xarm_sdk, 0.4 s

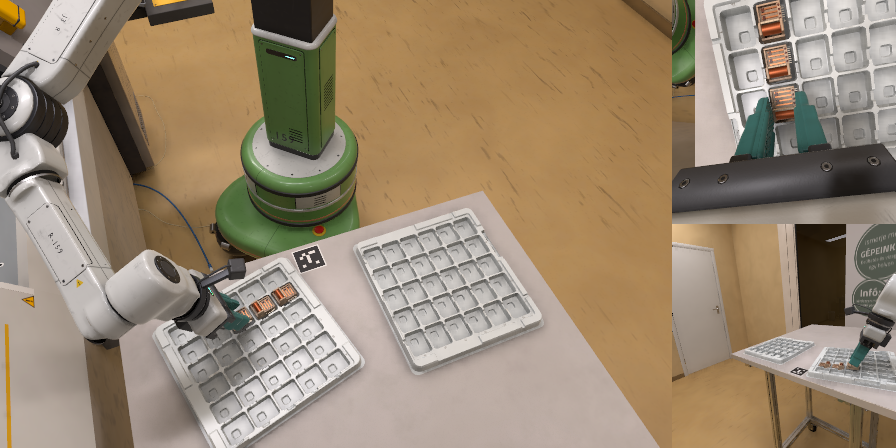R 721 291 46, -36 22 -90, 52 85 0, 25. Camera 1007 598 856, -53 -23 -82, -40 91 1
arm.set_servo_cartesian([721.1, 291.1, 46.5, -180.0, -25.2, 148.7])
arm.set_gripper_position(224)

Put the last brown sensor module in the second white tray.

arm.set_servo_cartesian([720.6, 290.9, 35.5, -179.9, -25.3, 148.6])
arm.set_gripper_position(3)
